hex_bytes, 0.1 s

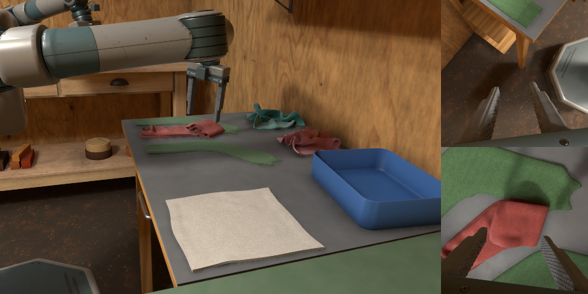R -46 335 1183, -10 99 5, 86 11 -50, 90. L -449 233 1442, 31 94 -15, -42 0 -91, 48. Base. Camera 1203, 1 35 94, 100 -3 0

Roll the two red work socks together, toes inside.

82180485F7E580481C2FA8048038008008008009F5800800800
